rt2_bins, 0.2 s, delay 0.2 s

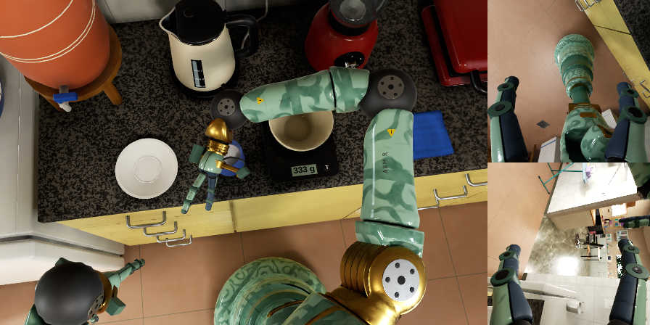R 323 -85 281, -30 90 -30, 11 35 93, 83, tips 0 -50 96, 0 49 97. L 324 86 344, 0 0 -100, 0 -100 0, 83, tips 0 50 96, 0 -49 97. Camera 189 -36 975, 17 -22 -96, -79 -61 0

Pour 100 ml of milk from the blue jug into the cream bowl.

0 132 126 125 157 164 104 0 128 128 128 128 128 128 124 140 128 128 128 128 0 128 128 128 128 128 128
